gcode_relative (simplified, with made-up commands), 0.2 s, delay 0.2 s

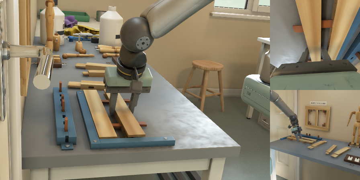R 599 86 797, 0 -34 -94, 100 1 0, 41. Camera 799 856 1121, -27 -91 -32, -96 26 9

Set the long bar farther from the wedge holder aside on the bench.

G91 G1 X-0.8 Y-0.1 Z2.3 A0.0 B1.4 C-0.1 S37.7
